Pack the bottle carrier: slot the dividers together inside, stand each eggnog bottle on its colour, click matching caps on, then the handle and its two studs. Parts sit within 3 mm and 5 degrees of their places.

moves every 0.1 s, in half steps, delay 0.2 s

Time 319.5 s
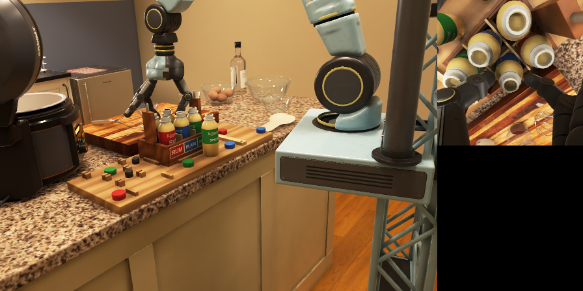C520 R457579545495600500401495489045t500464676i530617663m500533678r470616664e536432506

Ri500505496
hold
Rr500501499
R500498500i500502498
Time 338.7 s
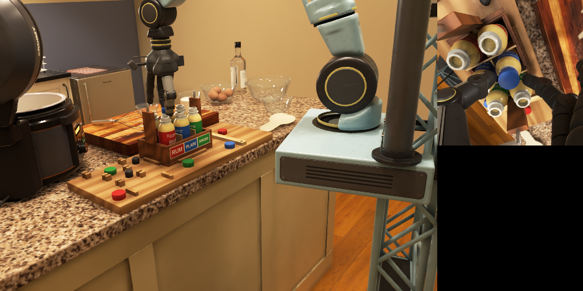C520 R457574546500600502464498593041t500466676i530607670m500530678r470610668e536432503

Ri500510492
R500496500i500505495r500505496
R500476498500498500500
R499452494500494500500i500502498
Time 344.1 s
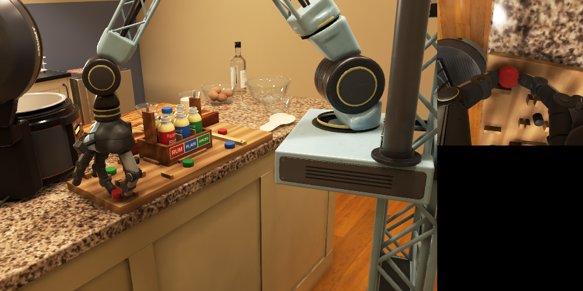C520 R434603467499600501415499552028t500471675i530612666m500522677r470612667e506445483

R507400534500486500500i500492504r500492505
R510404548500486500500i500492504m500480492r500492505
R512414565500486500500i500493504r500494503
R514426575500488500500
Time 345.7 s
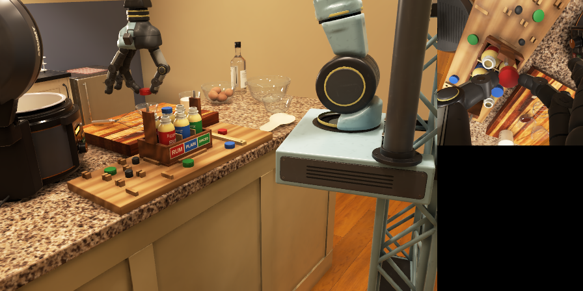C520 R446554527498600500402498519028t500471675i530595676m500522677r470596676e544429498

R503532509
hold
hold
hold
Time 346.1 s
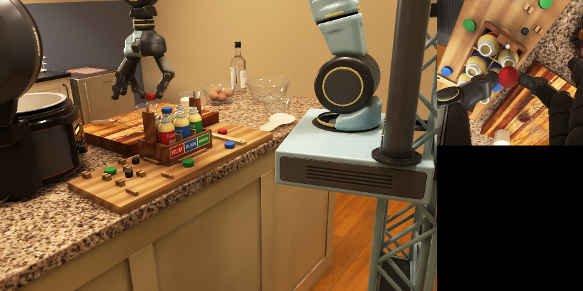C520 R447560534498600500401498515028t500471675i530595676m500522677r470596676e541430502

R498518498
R498536498
R500550500
R500550500
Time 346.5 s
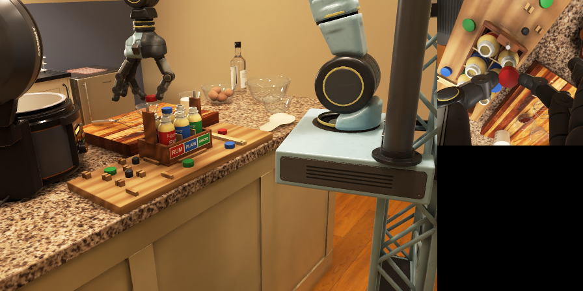C520 R447562534498600500401498515028t500471675i530595676m500522677r470596676e541430502

R502540500
R500528500
R500514500
hold
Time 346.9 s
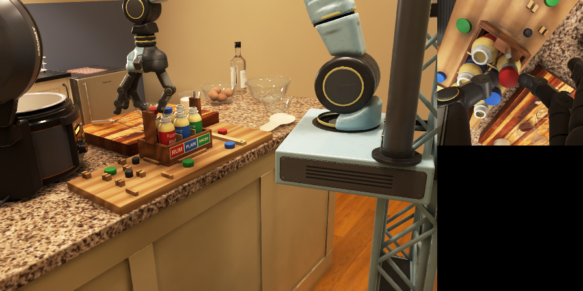C520 R447571534498600500401498515028t500471675i530595676m500522677r470595676e536432504

hold
hold
R500508500
R500514500t500511497m500484494
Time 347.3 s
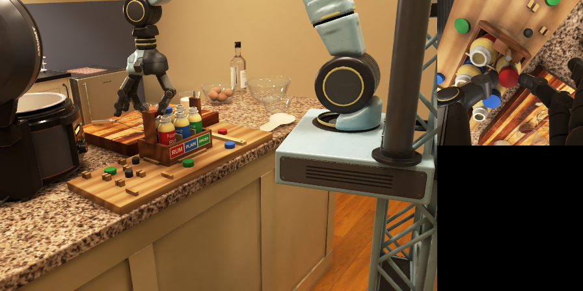C520 R447572534498600500401498515028t500471675i530595676m500522677r470595676e535432504

Rt500504499m500494498
Rt500499500m500501500
hold
Rt500499500
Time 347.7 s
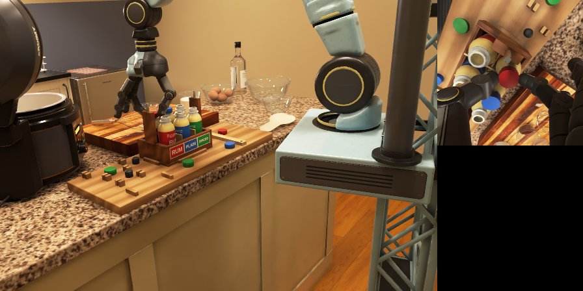C520 R447574534498600500401498515029t500471675i530595676m500523677r470595676e534433505

Rt500499500m500501500
Rt500497500m500503500
Rt500496500m500504500
Rm500503500
Rt500499500i500515492m500504500r500514492
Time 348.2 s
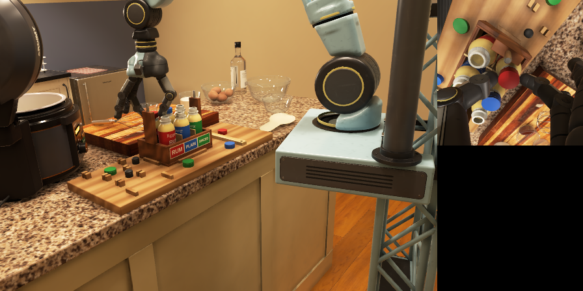C520 R447574534498600500401498515034t500468675i530595676m500526677r470595676e534433505

Ri500520489r500517490
Rt500501500i500520488r500516490
Ri500515489r500516489
Ri500511491r500513490
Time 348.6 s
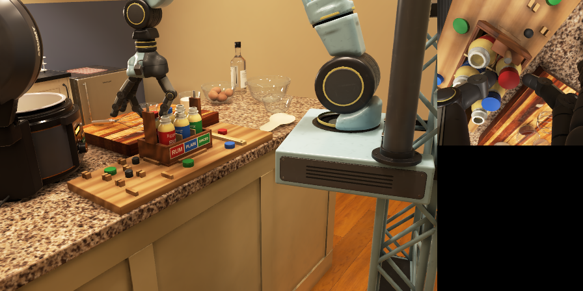C520 R447574534498600500401498515041t500466675i530610668m500530677r470608669e534433505

Rr500510492
R500496500i500505496
R500474500
R500446500500498500500
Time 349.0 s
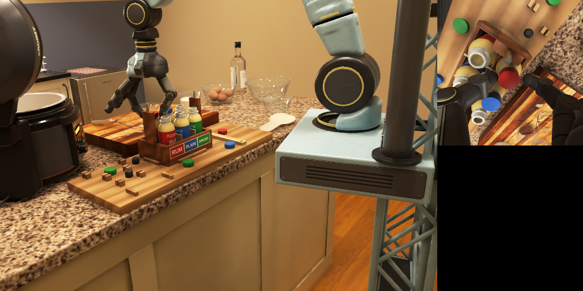C520 R447574534498600500401498515040t500467675i530623659m500530677r470623659e534433505

R496416497500486500500r500501499
R489402490500474500500
R469422467500462500500
R448458443500456500500
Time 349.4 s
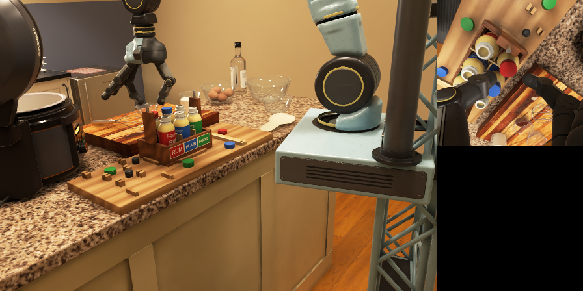C520 R447562533498600500400498509040t500467675i530625657m500530677r470624657e539431503

R434510431500452498500m500501501
R432550430500452498500
R437574435500452500500
R441580438500452502500
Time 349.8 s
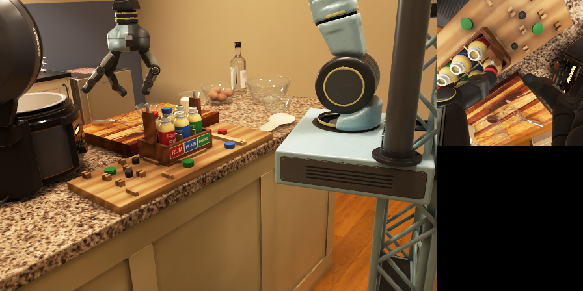C520 R436556522499600500403499478041t500467675i530625657m500531678r470625657e538431501

R447586441498452502500
R452592448498452502500
R458600459500452502500
R469602467500454502500
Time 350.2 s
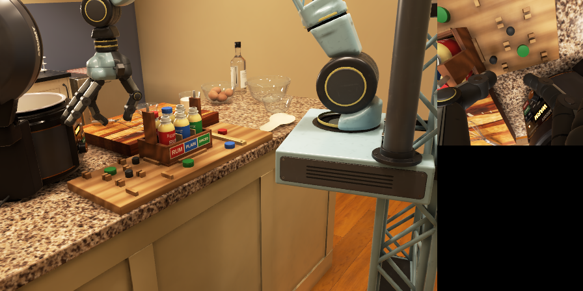C520 R424573510499600499416499446041t500467675i530625657m500531678r470625657e522438504

R483590479500464502500
R493570493500476502500
R500538500
hold
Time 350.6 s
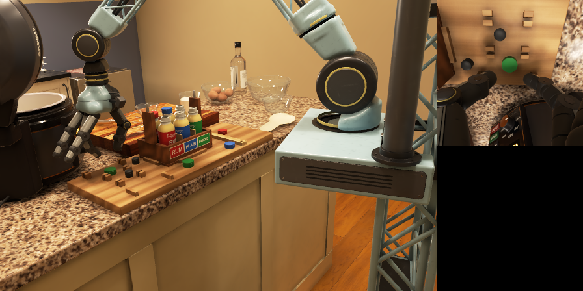C520 R419592504500600499435499424041t500467675i530625657m500531678r470625657e507447508

hold
hold
hold
R500518500
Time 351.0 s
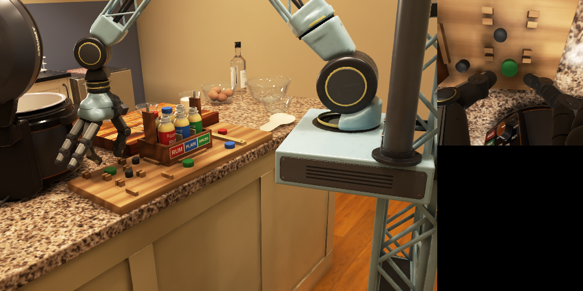C520 R419595504499600499437498422041t500467675i530625657m500531678r470625657e505449510

R498534498
R498548500
R500546500
R502530500
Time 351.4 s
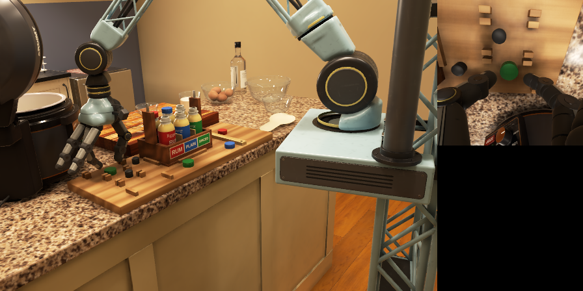C520 R418600503499600498437498422041t500467675i530625657m500531678r470625657e503450510

hold
R500500500
hold
Rm500497500
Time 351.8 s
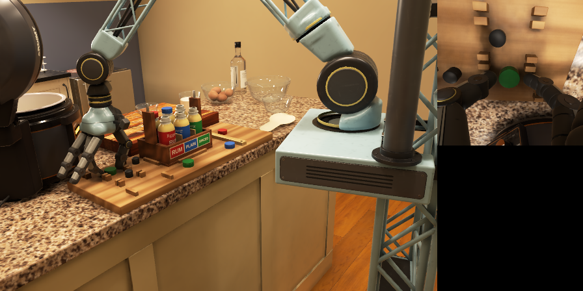C520 R418605504499600499437498422041t500467675i530625657m500531678r470625657e499453510

R500502500t500504501m500494500
hold
Rm500495500
Rt500505500
Rt500503499m500497499
Rt500508498i500498502m500490497r500496503
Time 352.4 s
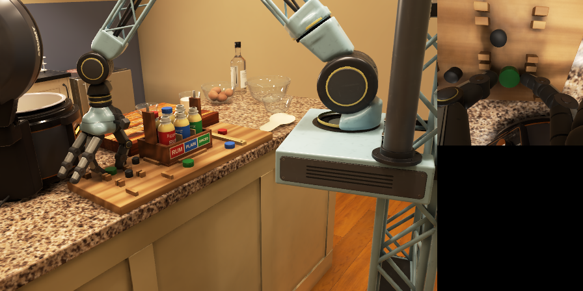C520 R419605504499600499437499422034t500468676i530625657m500526678r470625657e499453510

Rt500514496i500494505m500482494r500493506
Rt500517495i500491508m500478492r500493506
Ri500492507m500480493r500492506
R498500498i500492506r500492506
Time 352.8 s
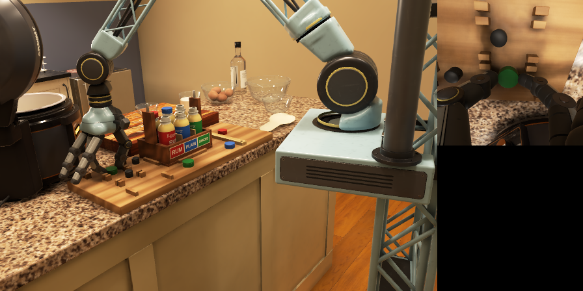C520 R419605504499600499437499422029t500470676i530621660m500522677r470620661e499453510

R498480498t500515495i500492506m500482493r500492506
R500454500i500494504r500492505
R502420500500504502500t500513496m500483494r500492505
R502402502500512500500t500512497m500484494r500492505
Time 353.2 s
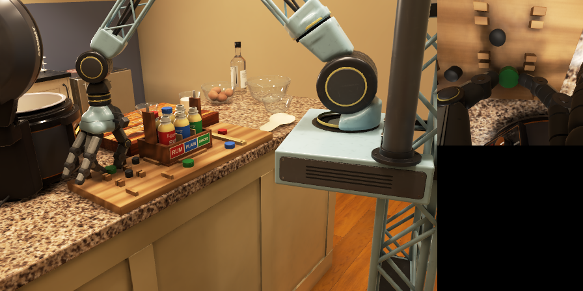C520 R418603503499600499437498422028t500471676i530609669m500522678r470611668e500453510

R505396507500530500500t500511497i500502499r500492505
R512400514498550498500r500492504
R524406526498560498500r500495502
R532412538500562498500
